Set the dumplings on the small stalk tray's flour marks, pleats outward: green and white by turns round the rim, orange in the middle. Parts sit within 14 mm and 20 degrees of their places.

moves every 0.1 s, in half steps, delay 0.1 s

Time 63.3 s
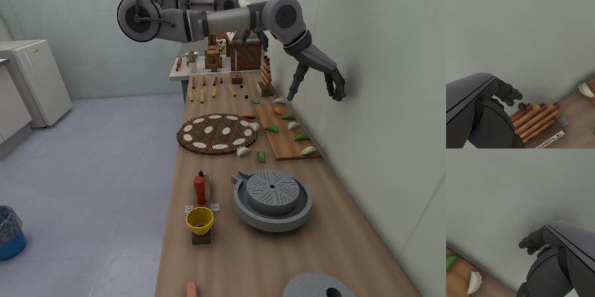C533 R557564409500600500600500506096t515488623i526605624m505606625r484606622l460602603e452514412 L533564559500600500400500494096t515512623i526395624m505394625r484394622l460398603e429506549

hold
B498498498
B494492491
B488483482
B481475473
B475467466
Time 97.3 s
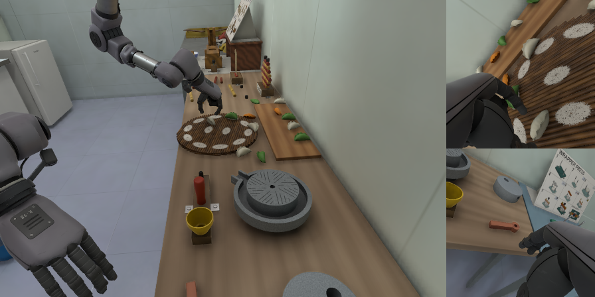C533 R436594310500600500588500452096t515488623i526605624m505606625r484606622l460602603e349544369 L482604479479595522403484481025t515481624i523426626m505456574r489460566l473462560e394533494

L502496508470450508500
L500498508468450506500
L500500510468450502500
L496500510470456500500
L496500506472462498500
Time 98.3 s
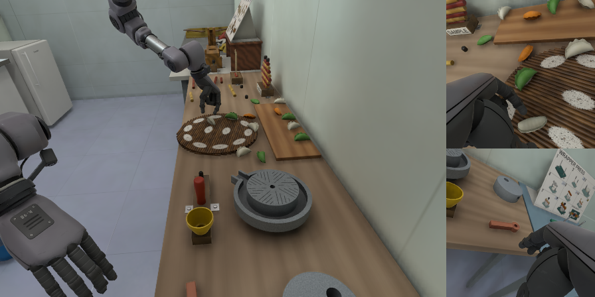C533 R436594311500600500588500452096t515488623i526605624m505606625r484606622l460602603e349544368 L481604479480592465432462437025t515481624i523426626m505456574r489460566l473462560e406521518

hold
L500512500500502500500
L500524500500506500500
L500530498
L500528500t500498500i500502500
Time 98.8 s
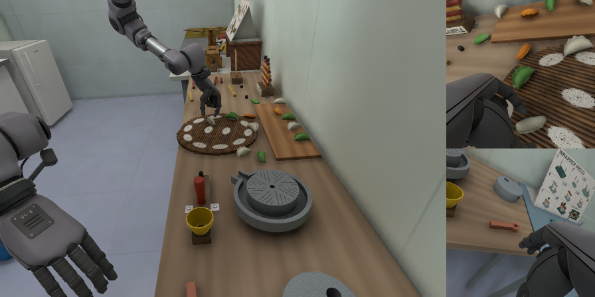C533 R436594310500600500588500452096t515488623i526605624m505606625r484606622l460602603e349544369 L481607479480592466430462439025t515481624i523426626m505456574r489460566l473462560e405523517

L500522500t500495500i499505500
L500514500t500491500i499509500
L500508500t500489500i499510500
Lt500489500i499508500
Lt501497499i500504499m500500499r500500499l500500499
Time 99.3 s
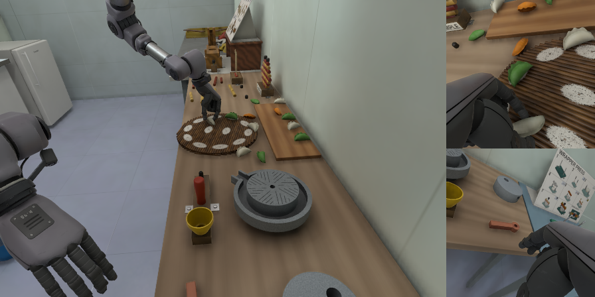C533 R436594310500600500588500452096t515488623i526605624m505606625r484606622l460602603e349544369 L481611479480592466430462439012t515472625i522435626m505456574r489460566l473462560e405525513

Li500504498m500500497r500500497l500500497
L500498500t500496499i499508498
L500488500m500500497r500500497l500500497
L500478500500502500500i500505499m500500497r500499498
L502474502500514500500t501495499r500499498l500499498
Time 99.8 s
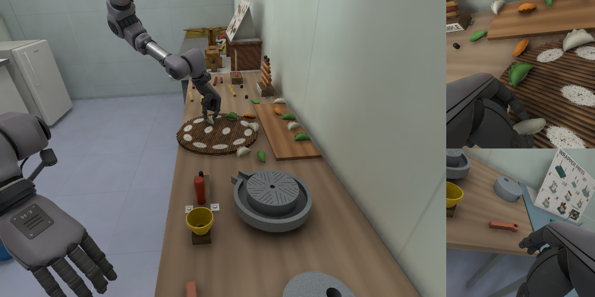C533 R436594310500600500588500452096t515488623i526605624m505606625r484606622l460602603e349544369 L482610479480592466430462439008t514470624i522438626m505456571r489460563l473462556e405525514

L504476504498528498500m500500498
L506482506498542498500r500500499
L506488506498554498500
L506492506498560496500
L506494506496562496500
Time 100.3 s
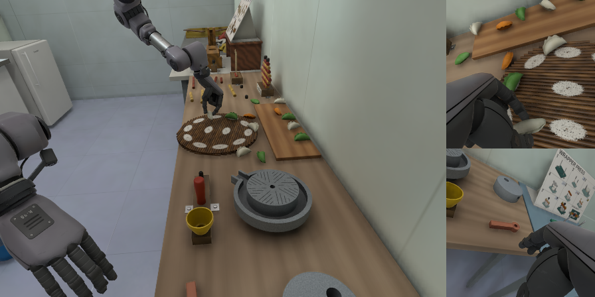C533 R436594310500600500588500452096t515488623i526605624m505606625r484606622l460602603e349544369 L482605481471592474413463466007t515469624i522438625m505456568r489459561l473461555e410518523

L506494508496562494500
L506496508496560494500
L504496508496560494500
L504496508496558494500
L506498508494560494500
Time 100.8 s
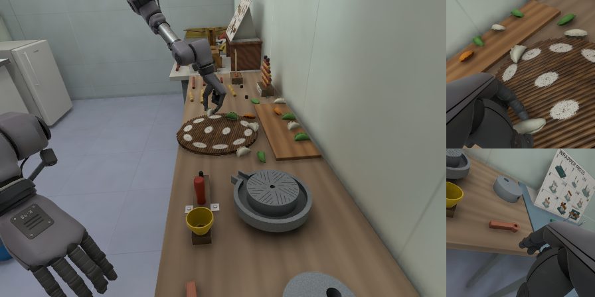C533 R436594310500600500588500452096t515488623i526605624m505606625r484606622l460602603e349544369 L483604483465593489407467518007t515469624i522438625m505456568r489459561l473461555e420507533

L506498508494558494500
L506498510492556492500
L504498510490554492500
L504500512490550492500
L504500512490546492500
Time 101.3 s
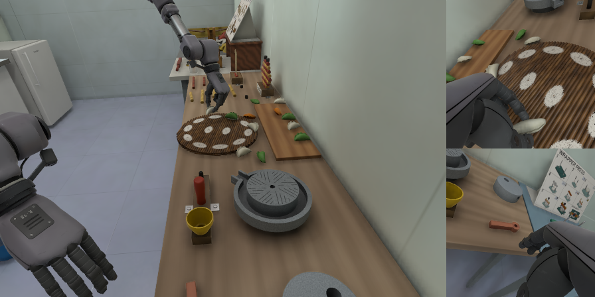C533 R436594311500600500588500452096t515488623i526605624m505606625r484606622l460602603e349544369 L485603486469595500427476564007t515469624i522438625m505456568r489459561l473461555e433498539

L504500512488542492500
L504502512486536494500
L504502512488530494500
L504502510488526494500
L502502512486522494500
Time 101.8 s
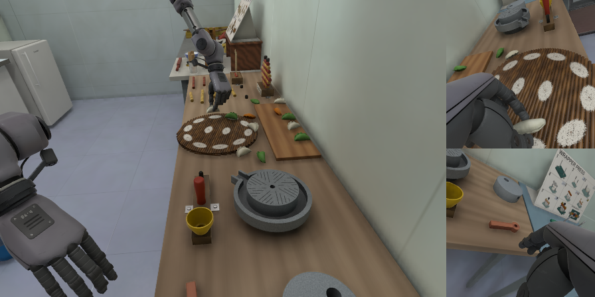C533 R436594310500600500588500452096t515488623i526605624m505606625r484606622l460602603e349544369 L486604489476597499451489586007t515469624i522438625m505456568r489459561l473461555e447490540

L504502512484518494500
L506504512482516494500
L504506512482512494500
L504508512482506496500
L502510510486502496500
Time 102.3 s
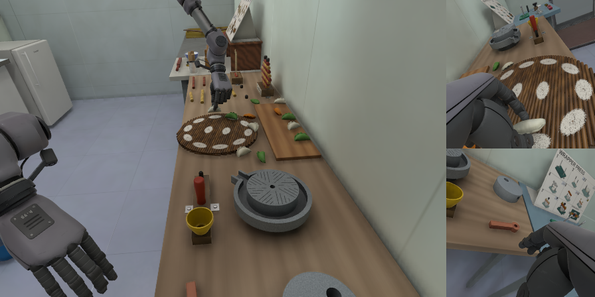C533 R436594310500600500588500452096t515488623i526605624m505606625r484606622l460602603e349544369 L488605492481597488463504593007t515469624i522438625m505456568r489459561l473461555e452491539

L500508504492502498500
hold
hold
hold
L502510500
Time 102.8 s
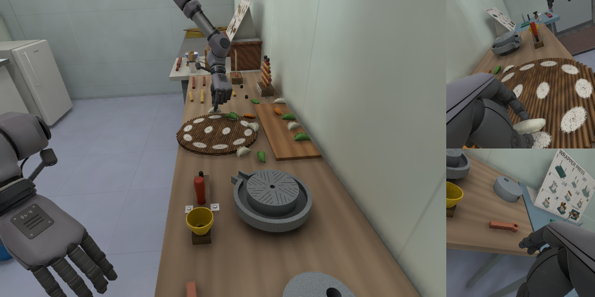C533 R436594310500600500588500452096t515488623i526605624m505606625r484606622l460602603e349544369 L488606493482597483464509593007t515469624i522438625m505456568r489459561l473461555e450495538

L502522500
L500526498
L498522500t500497499i500504499
L500514500t500499500i500501500
L500508500t500501500i500499500
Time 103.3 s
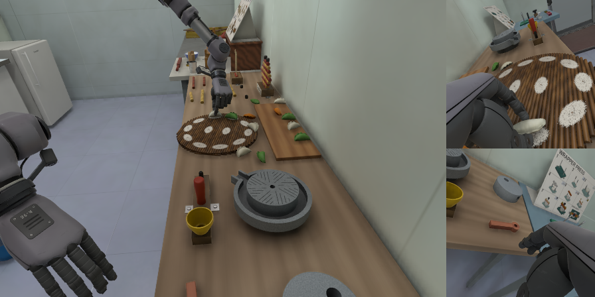C533 R436594310500600500588500452096t515488623i526605624m505606625r484606622l460602603e349544369 L488611493481597483464509593007t515469624i522438625m505456568r489459561l473461555e446501536

L502504500
Lt500501500i500499500
Lt500501500i500499500
L498500502t500503500i500497500
Lt501507500i501493500m500500502r500500502l500500501
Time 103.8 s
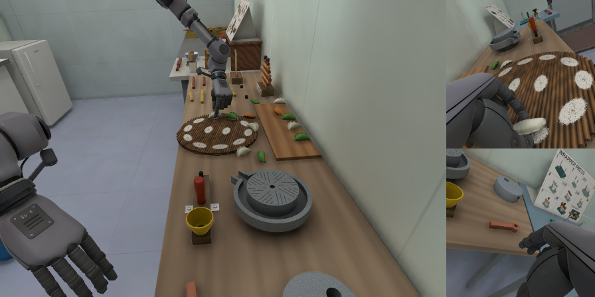C533 R436594310500600500588500452096t515488623i526605624m505606625r484606622l460602603e349544369 L488612493481597483464509593010t514471624i522436626m505456568r489459561l473461555e445503535

Lt501510500i501490500m500500504r500501503l500501503
Lm500500504r500501504l500501504
Lm500500503
Lm500500502r500500502
L500498500l500500501
L502488500m500500501
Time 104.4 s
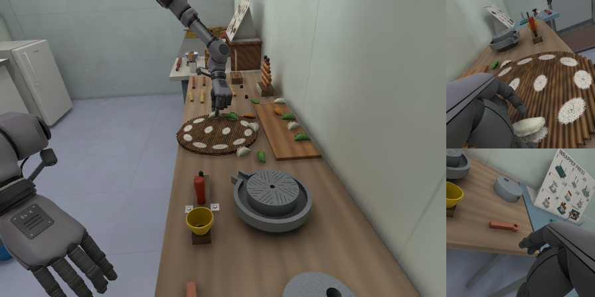C533 R436594310500600500588500452096t515488623i526605624m505606625r484606622l460602603e349544369 L488612493481597483464509593025t515481624i523425626m505457573r489460565l473462559e445503535

L502476502
L508464506506500502500
L514458512514500504500t500501500i500499500
L528466518524500508500
L540478526530496510500
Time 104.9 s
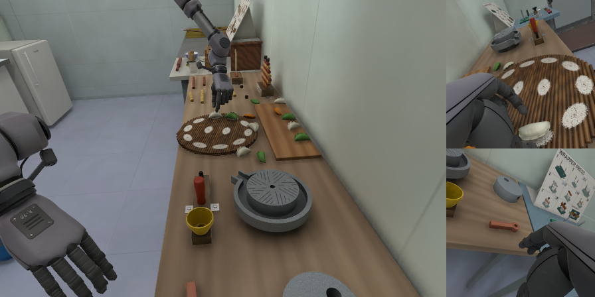C533 R436594310500600500588500452096t515488623i526605624m505606625r484606622l460602603e349544369 L489605494480597488464504593026t515482624i523425626m505457574r489460566l473462559e452492539

L548488533532488510500
L552492539534480510500
L554496543530468508500
L556498545528458504500
L556500547522450502500
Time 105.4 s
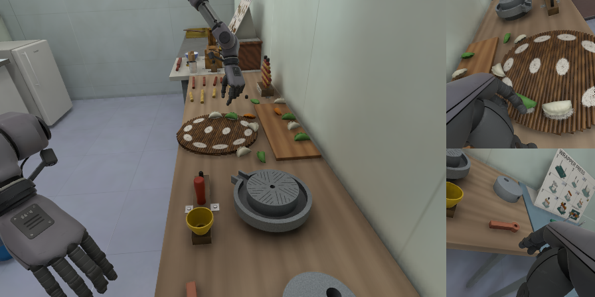C533 R436594310500600500588500452096t515488623i526605624m505606625r484606622l460602603e349544369 L501602504471595511453475585027t515482624i523425626m505457574r489460566l473462559e458487538

L554502547518444498500
L548504543514442496500
L542504540512444494500
L538504536510444490500
L534506534508444488500
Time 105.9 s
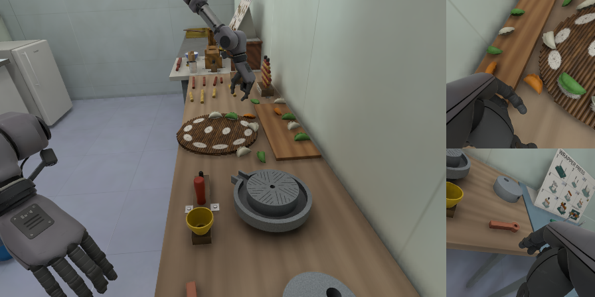C533 R436594310500600500588500452096t515488623i526605624m505606625r484606622l460602603e349544369 L514602515466593510420465549027t515482624i523425626m505457574r489460566l473462559e456491538

L532508532508444486500
L530508532510444486500
L528508528512444486500
L528508528514442484500
L528510528516440482500
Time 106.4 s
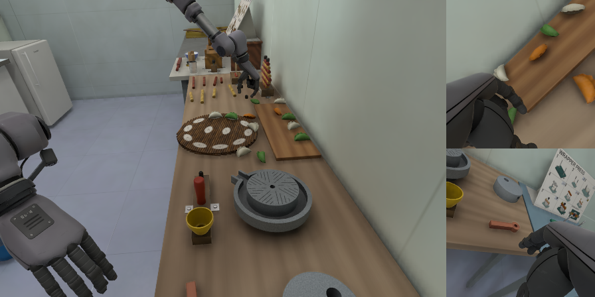C533 R436594311500600500588500452096t515488623i526605624m505606625r484606622l460602603e349544369 L523603523473596503404473502027t515482624i523425626m505457574r489460566l473462559e449499536

L528510528516442482500
L528512526520440484500
L526514524522442486500
L524516520522446488500
L520516516522452490500
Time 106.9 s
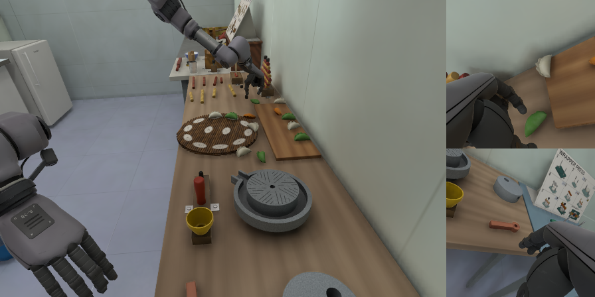C533 R436594311500600500588500452096t515488623i526605624m505606625r484606622l460602603e349544369 L531605530485599507414491449027t515482624i523425626m505457574r489460566l473462559e445517526

L514518512518464492500
L508520506512476496500
L502514504508488498500
hold
hold
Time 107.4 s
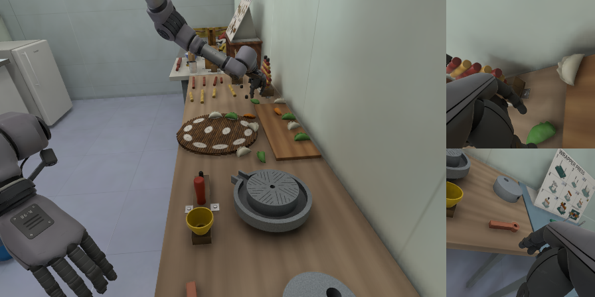C533 R436594310500600500588500452096t515488623i526605624m505606625r484606622l460602603e349544369 L535609533488598516432504427027t515482624i523425626m505457574r489460566l473462559e448529513

hold
L500514500
L500526500
L500532500
L500528500t500498500i500502500
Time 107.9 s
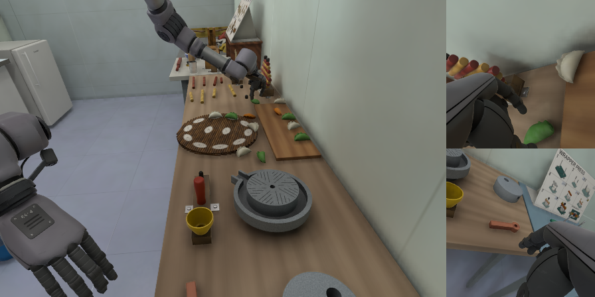C533 R436594310500600500588500452096t515488623i526605624m505606625r484606622l460602603e349544369 L535612533488598517432504427027t515482624i523425626m505457574r489460566l473462559e449531511

L500522500t500495500i500505500
L500514500t500492500i499508500
L500508498t500490500i499510500
Lt500490500i499511500
L500500500t500491500i500505500
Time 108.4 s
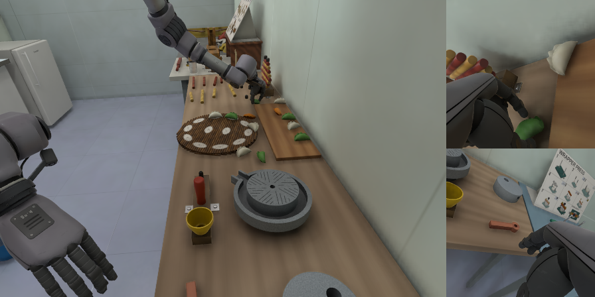C533 R436594310500600500588500452096t515488623i526605624m505606625r484606622l460602603e349544369 L535617533488598517432504427015t515475624i522433626m505457574r489460566l473462559e450534507

Lt500500499i500503499
Lt501499499i500504498m500500498r500500498l500500498
L500492502t501496499i499507498m500500497r500500497
L500480500t501494499m500500497r500500497l500500497
L496468500500506500500t501494499m500500497r500500497
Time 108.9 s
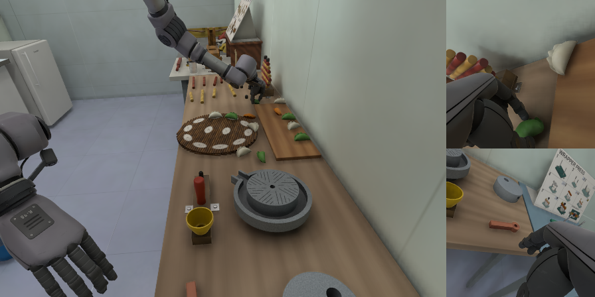C533 R436594310500600500588500452096t515488623i526605624m505606625r484606622l460602603e349544369 L535616533488598517432504427011t515473624i522437625m505456572r489460564l473462558e450533507

L488466498500516502500m500500497r500499498l500499498
L478472494500530502500
L470482490498542500500
L464492490498550500500
L466498490498550500500
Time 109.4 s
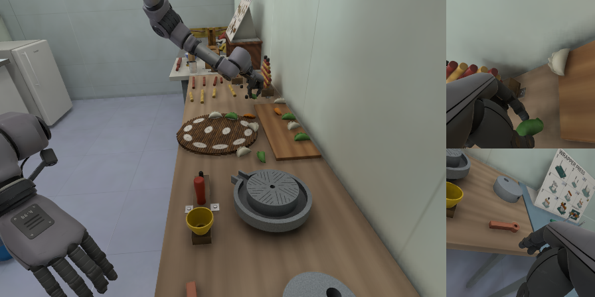C533 R436594310500600500588500452096t515488623i526605624m505606625r484606622l460602603e349544368 L531609532491598519419504442009t515471624i522437625m505456568r489459561l473461555e442526519

L468504490498548500500
L472506492500542500500
L478510494500530500500
L486512496498520500500
L494508498498510500500
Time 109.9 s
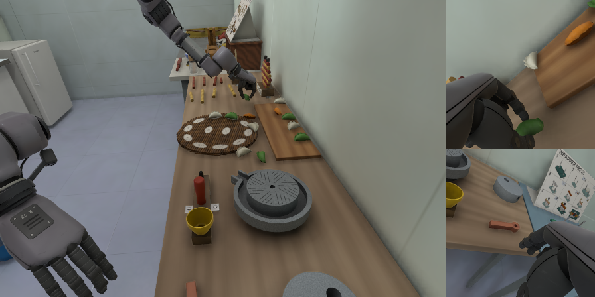C533 R436594311500600500588500452096t515488623i526605624m505606625r484606622l460602603e349544368 L524610530499598521403504477009t515471624i522437625m505456568r489459561l473461555e434517527

hold
L500500500
hold
L500502500
L500512502496502500500
L502522502494504500500
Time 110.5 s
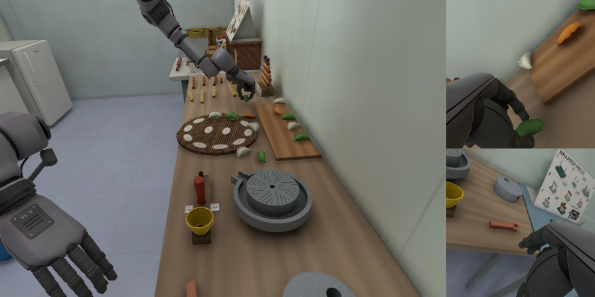C533 R436594310500600500588500452096t515488623i526605624m505606625r484606622l460602603e349544369 L523611529500598521402504481009t515471624i522438625m505456568r489459561l473461555e434517527

L502526500494504500500
L500522500t500497499i500503499
L500516500t500499500i500501500
L500508500t500501500i500499500
L500504500
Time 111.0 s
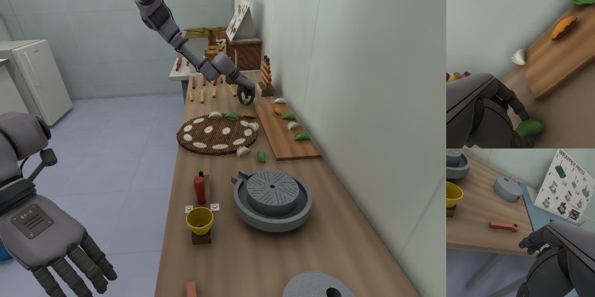C533 R436594310500600500588500452096t515488623i526605624m505606625r484606622l460602603e349544369 L523616530500599517401503483009t515472624i522437625m505456568r489459561l473461555e434521524

Lt501500500i500498500
Lt500501500
Lt500503500i500497500
Lt500507500i501492500m500500502r500500502l500500501
Lt500509500i501490500m500500504r500501503l500501503
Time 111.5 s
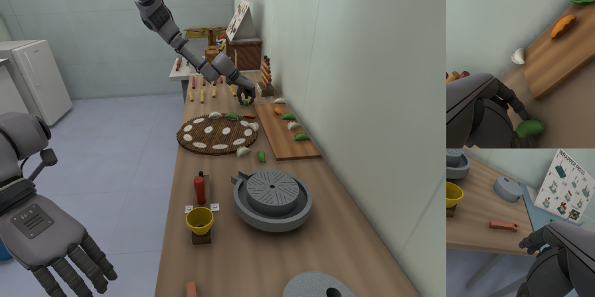C533 R436594311500600500588500452096t515488623i526605624m505606625r484606622l460602603e349544369 L523617530500599517401503483013t515474624i522435625m505456568r489459561l473461555e434522523

Lt500506500i501493500m500500504r500501504
Lt500502500m500500503l500501502
L500498500m500500502l500500501
L500488500r500500501l500500501
L500476500m500500501
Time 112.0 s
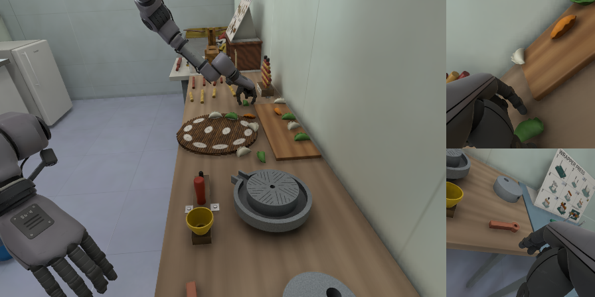C533 R436594310500600500588500452096t515488623i526605624m505606625r484606622l460602603e349544369 L523617530500599517401503483025t515482624i523426626m505457573r489460565l473463559e434522523

L500470500502492500500
L500470500504480500500t500502500i500498500
L498480498506462500500t500505500i500495500
L500488498508448502500t500509500i501492500
L500494496508442502500t500509500i501491500
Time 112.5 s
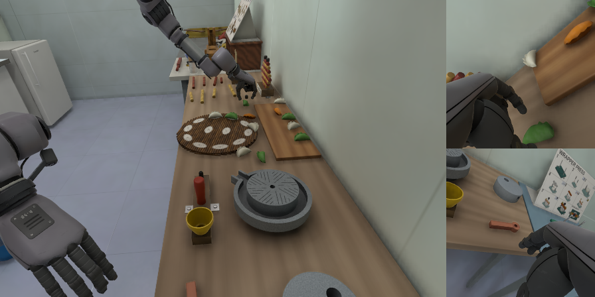C533 R436594311500600500588500452096t515488623i526605624m505606625r484606622l460602603e349544369 L523610530498598519405504469028t515483624i523424626m505457574r489460566l473462559e434518526

L500496496510440504500
L500498498510436506500
L500498498510436506500
L502500498510436508500t500501500
L500500500508436510500
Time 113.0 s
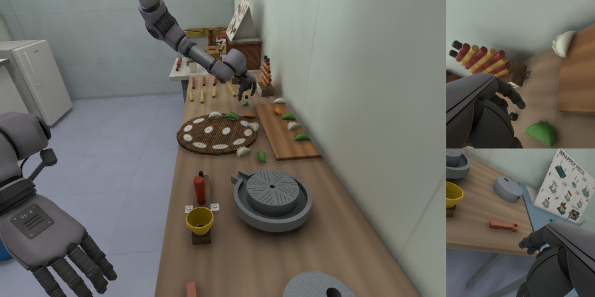C533 R436594310500600500588500452096t515488623i526605624m505606625r484606622l460602603e349544369 L522609529483596521434505425041t515492624i524415626m505457574r489460566l473462559e440530515

L502500500506436510500
L500500502506438510500
L500502500506442510500
L500502500504448508500
L500502500502462506500
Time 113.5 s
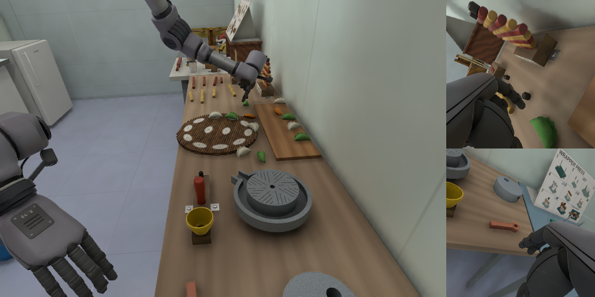C533 R436594311500600500588500452096t515488623i526605624m505606625r484606622l460602603e349544369 L522609529466593512484507401042t515493624i524415626m505457574r489460566l473462559e457536500

L500500502502472506500
hold
hold
L498502500500500500500
hold
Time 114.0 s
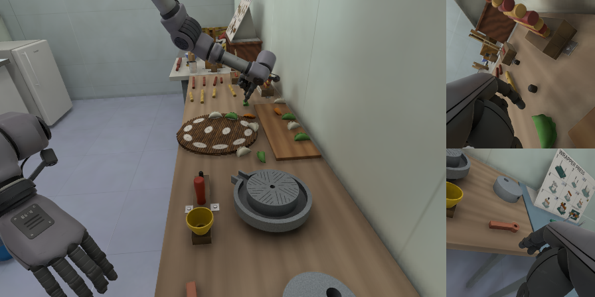C533 R436594310500600500588500452096t515488623i526605624m505606625r484606622l460602603e349544369 L522609529460592505505508400042t515493624i524415626m505457574r489460566l473462559e466535494

L500502500
L500512500
L500524500
L500530500
L500528500i500502500
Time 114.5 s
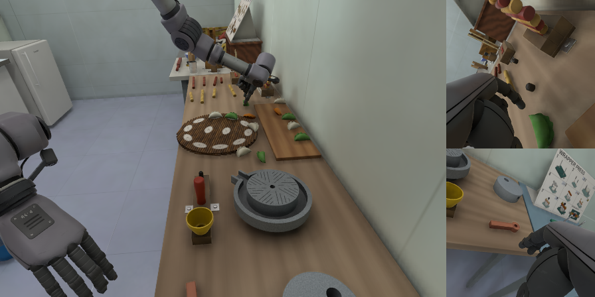C533 R436594311500600500588500452096t515488623i526605624m505606625r484606622l460602603e349544369 L521612529460592505505507400042t515493624i524415626m505457574r489460566l473462559e467535492

L500522500t500496500i499505500
L500514500t500493500i499509500
L500506500t500490500i499510500
L500502500t500491500i499511500
Lt501501500i500502500
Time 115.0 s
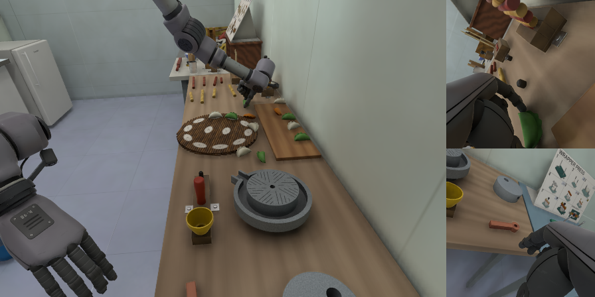C533 R436594310500600500588500452096t515488623i526605624m505606625r484606622l460602603e349544369 L521617529460592505505507400033t515488624i523422626m505457574r489460566l473462559e470536488

Lt501499500i500503499m500500498r500500498l500500499
Lm500500497r500500497l500500498
Lt501495499i500505499m500500497r500500497l500500497
L500498500m500500497r500500497
L500490500m500500497r500499498l500499498
